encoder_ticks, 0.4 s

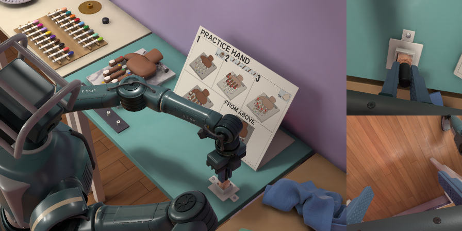R joints 117 28 68 110 65 89 38, 58 -589 950, 0 0 -100, 0 100 0, 110. L joints 95 -18 -95 40 -82 90 160, 517 -125 845, 0 1 -100, 97 23 0, 18. Torso joints 251. Base. Camera 32 -912 2045, 27 65 -72, 91 -41 -3
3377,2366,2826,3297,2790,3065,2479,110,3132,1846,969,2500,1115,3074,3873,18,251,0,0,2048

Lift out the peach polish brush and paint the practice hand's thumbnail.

3377,2366,2826,3297,2790,3065,2479,110,3152,1844,978,2492,1125,3091,3938,8,251,0,0,2048
